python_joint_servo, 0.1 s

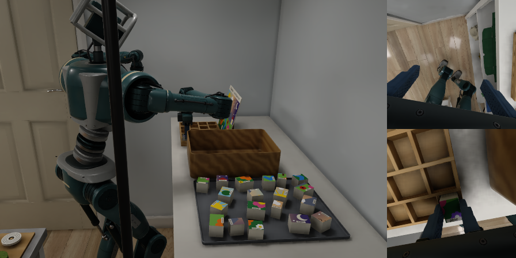R joints 78 28 -90 103 -102 87 116, 422 -73 50, 1 0 -100, -65 -76 -1, 29. L joints 102 65 -92 121 -80 95 -99, 379 263 191, 0 0 -100, 42 -91 0, 110. Torso joints 402. Base. Camera -568 -1120 630, 66 67 -35, 71 -70 1
right.servo_j([1.365, 0.493, -1.574, 1.804, -1.776, 1.511, 2.021])
right.gripper.move(0.029)
left.servo_j([1.782, 1.129, -1.600, 2.104, -1.405, 1.663, -1.725])
left.gripper.move(0.110)
torso.move(0.402)
base.move(0.000, 0.000, 0.000)

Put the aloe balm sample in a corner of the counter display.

right.servo_j([1.363, 0.493, -1.575, 1.804, -1.778, 1.510, 2.022])
right.gripper.move(0.044)
